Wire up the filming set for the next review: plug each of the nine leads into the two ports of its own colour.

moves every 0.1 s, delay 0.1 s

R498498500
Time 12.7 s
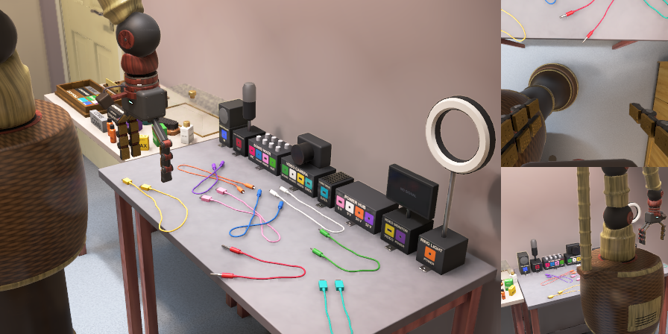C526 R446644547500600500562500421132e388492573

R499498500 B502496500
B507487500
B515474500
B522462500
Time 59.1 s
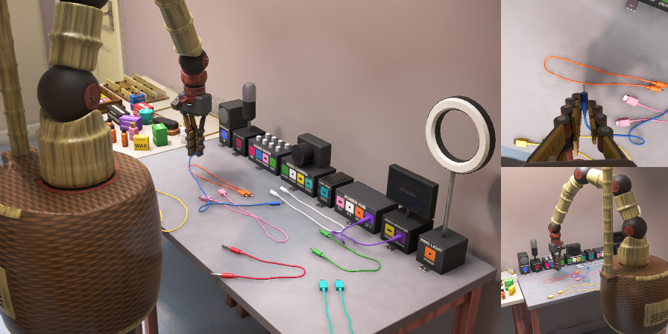C526 R456701704500600499581500441011e432549643

R505510554501511500500
R507511555501511500500
R507510555502510500500
R506510554502510500500
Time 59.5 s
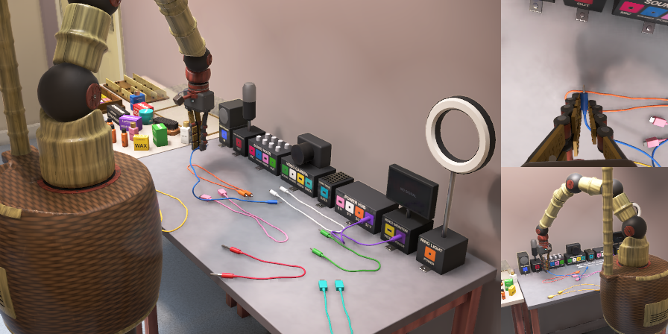C526 R457706726500600499571500429011e433562655

R507509555502510499500
R507508555501510499500
R507506554501509500500
R507504548501507500500
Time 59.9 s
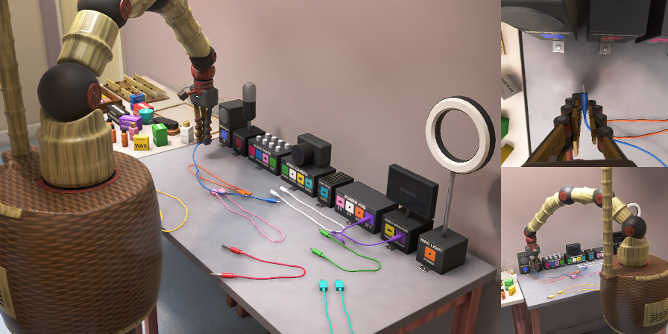C526 R459710748500600499561499421011e434579666

R508502540502504500500
R507503527
R507504516
R505504507
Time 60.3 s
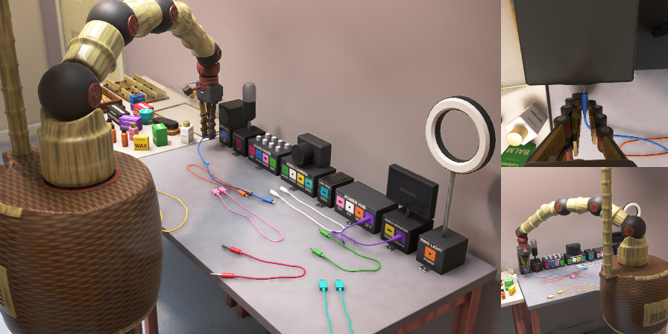C526 R462712761499600500558500418011e435592672

R504501503
hold
hold
hold
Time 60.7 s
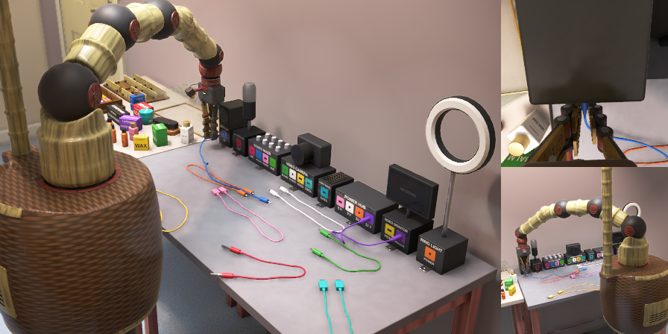C526 R463713763499600501558501419011e435594672

hold
R500498498
R501498496
hold
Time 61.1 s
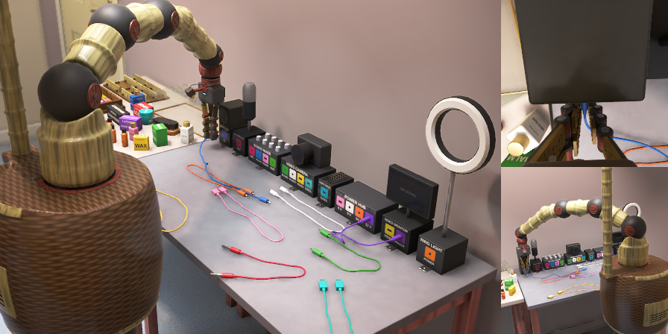C526 R463713762499600500558501419011e435594672

hold
hold
R502497500
R504497501
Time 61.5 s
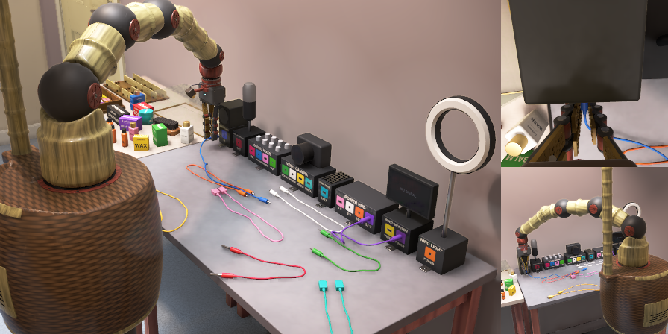C526 R464713762499600501558501419011e436594672

R505497501
R504498500
R504497501
R504497501500501499500
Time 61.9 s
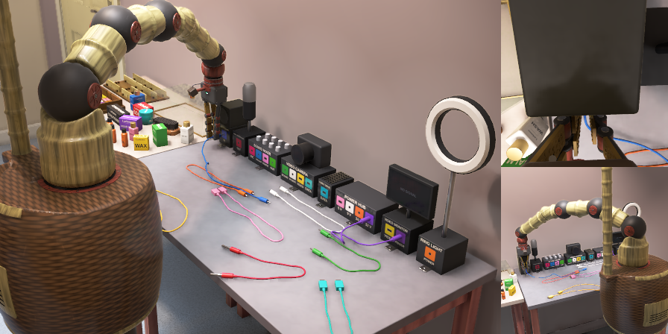C526 R466713764499600501558501419011e437596672

R504498501
R505497502501500499500
R507496503
R508495504501500499500
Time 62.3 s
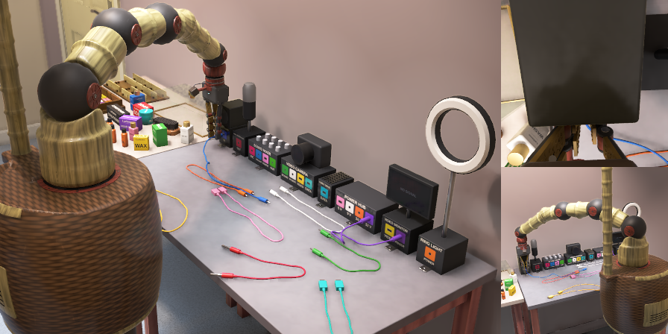C526 R467713765500600500558500418011e437598673

R509495505
R511495506502500498500
R513494508503500497500
R514493508
